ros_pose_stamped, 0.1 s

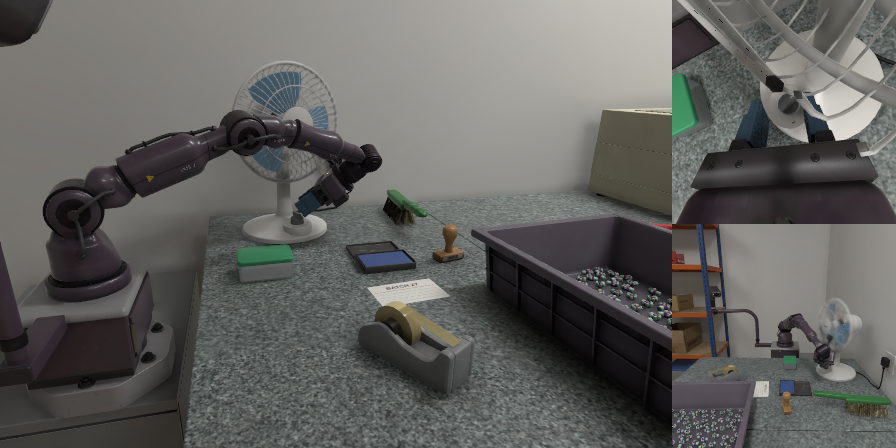R 411 208 84, -76 25 -60, 31 95 0, 44. Camera 253 -760 361, 22 92 -32, 97 -23 0
pose: {position: {x: 0.4113, y: 0.2084, z: 0.0840}, orientation: {x: -0.141, y: -0.884, z: -0.069, w: 0.441}}
gripper: {position: 0.0438}

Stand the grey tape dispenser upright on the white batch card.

pose: {position: {x: 0.4277, y: 0.1877, z: 0.1037}, orientation: {x: -0.204, y: -0.881, z: -0.096, w: 0.415}}
